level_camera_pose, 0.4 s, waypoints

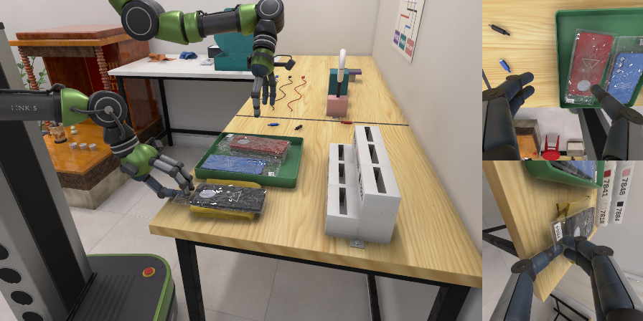R -139 378 574, 81 55 -22, 53 -84 -14, 0, tips 0 -7 145, 12 8 146, -12 8 147. L 52 279 846, 0 100 0, -36 0 -93, 87, tips 0 53 145, 12 -52 147, -12 -52 147. Base. Camera 1203, -2 47 88, 100 4 0
R465595393581555478553416486000t500500500i500500500m500500500 L513570461500600500464500407087t500500500i500500500m500500500 B500500500

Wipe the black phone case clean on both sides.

R466595402579557478555418485001t500528481i500475486m500475486 L513570461500600500464500407088
